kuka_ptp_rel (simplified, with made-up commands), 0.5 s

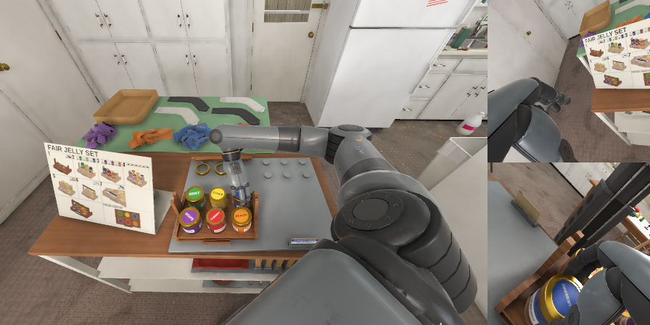R joints 44 62 -54 97 105 -101 -119, 450 -266 120, -1 0 -100, -94 33 1, 63, tips 17 8 123, 27 86 125, 6 88 124, -13 40 65. L joints -3 65 43 133 77 -103 25, 416 421 445, 0 0 -100, -100 0 0, 96, tips 17 13 122, 29 -106 123, 6 -107 125, -18 -107 121. Torso joints 737. Base. Head -35 46. Camera 117 -46 693, 57 -40 -72, -57 -82 0

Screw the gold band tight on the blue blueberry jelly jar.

R: PTP_REL {A1 -10.63, A2 8.77, A3 8.22, A4 5.37, A5 6.07, A6 21.45, A7 27.16}
R: GRIP(46.6)
R: SET_thumb({thumb_x 0.7, thumb_y 1.2, thumb_z 0.1})
R: SET_index({index_x -0.1, index_y -2.0, index_z 0.0})
R: SET_middle({middle_x 0.0, middle_y -2.4, middle_z 0.0})
R: SET_ring({ring_x -0.1, ring_y 0.1, ring_z -4.5})
L: PTP_REL {A1 0.13, A2 0.21, A3 -0.30, A4 -0.18, A5 -0.04, A6 0.14, A7 0.08}
